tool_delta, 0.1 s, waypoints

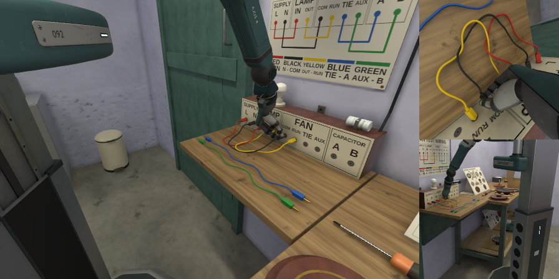R 242 320 652, 66 71 -25, -42 62 66, 0, tips 16 37 125, 16 59 126, 7 45 63. Base. Camera 368, -1 45 89, 100 2 0

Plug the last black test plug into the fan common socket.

R490497504500500500499t502528487i506471486m500500500 B500500500
